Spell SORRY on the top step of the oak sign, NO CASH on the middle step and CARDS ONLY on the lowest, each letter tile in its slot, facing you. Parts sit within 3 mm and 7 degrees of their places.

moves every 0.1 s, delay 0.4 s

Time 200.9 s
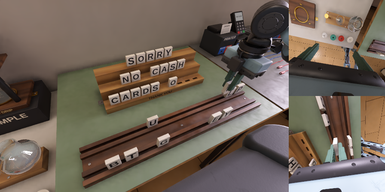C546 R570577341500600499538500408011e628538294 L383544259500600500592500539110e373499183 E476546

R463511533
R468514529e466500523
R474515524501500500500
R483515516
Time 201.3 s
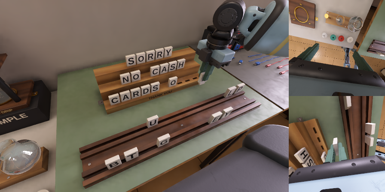C546 R553579357500600499538500408011e613536310 L383543259500600500592500539110e373499183 E476546

R491514509
R497508504
R499502501
hold
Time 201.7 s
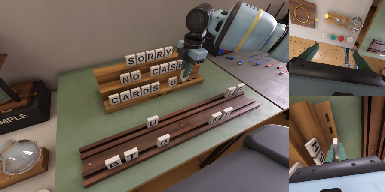C546 R542585368500600500538500408011e600537318 L383543259500600500592500539110e374499183 E476546

hold
R500505500
R500510500
R500514500
R500513500
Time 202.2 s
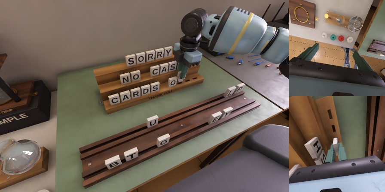C546 R541587369500600500538500408011e599538319 L383543259500600500592500539110e373499183 E476546

R500509500
hold
hold
R500501500500500500513
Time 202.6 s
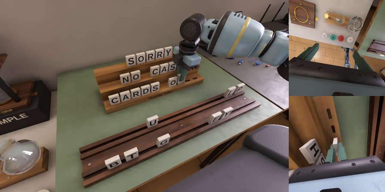C546 R540593369500600500538500408011e599540319 L383543259500600500592500539110e373499183 E476546

hold
hold
hold
hold
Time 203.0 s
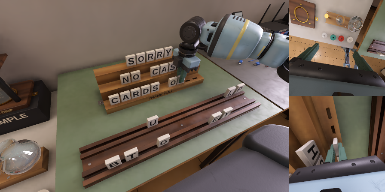C546 R540593369500600500538500408018e599541318 L383543259500600500592500539110e373499183 E476546

hold
R501484500
R504469499
R518469493
R534477488e529490483
R544486485
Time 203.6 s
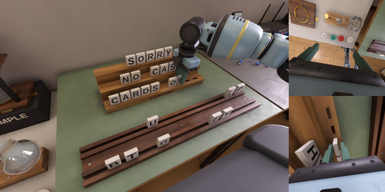C546 R541591368500600500538500408024e599540318 L383543259500600500592500539110e373499183 E476546

R546492483
R546498483
R546501483
R547504483
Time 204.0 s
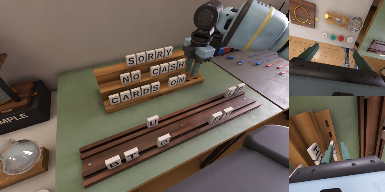C546 R553580364499600501538501408024e610536312 L383543259500600500592500539110e373499183 E476546

R546507483
R540510485
R533512489
R522513493
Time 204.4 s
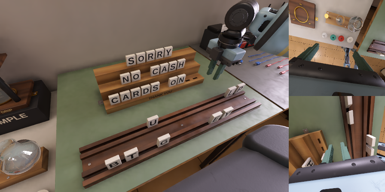C546 R574580356499600501538501408024e624538298 L383543259500600500592500539110e374499183 E476546

R512512496
R505507498
hold
hold
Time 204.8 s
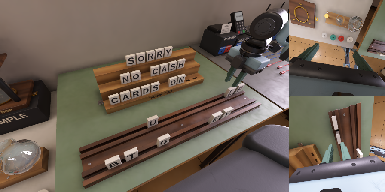C546 R588585350499600500538501408024e632540288 L383543259500600500592500539110e373499183 E476546

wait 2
R499511500
R499521500
R500520500
R501514500500500500476
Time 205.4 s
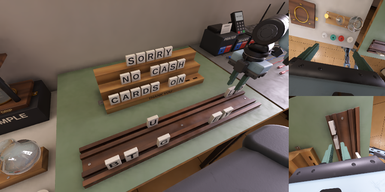C546 R589587350500600500538500408024e633540286 L383543259500600500592500539110e374499183 E476546

R500508500
R500503500
hold
hold
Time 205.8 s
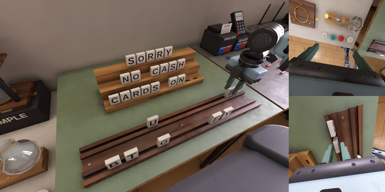C546 R589594350500600500538500408024e633541286 L383543259500600500592500539110e373499183 E476546

R499485501
R496470503
R481468511
R465476519e479492532
